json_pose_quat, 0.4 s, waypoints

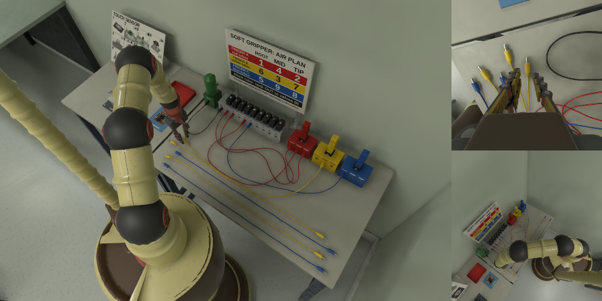R 339 511 899, 0 1 -100, 99 13 0, 27. Base. Camera 109 -364 2135, 24 47 -85, 81 -57 -9
{"arm": {"position": [0.339, 0.511, 0.899], "rotation": [0.001, -0.660, -0.751, -0.002], "gripper": 0.027}, "base": [0.000, 0.000, 0.000]}

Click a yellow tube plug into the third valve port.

{"arm": {"position": [0.340, 0.511, 0.859], "rotation": [0.001, -0.657, -0.754, -0.001]}}
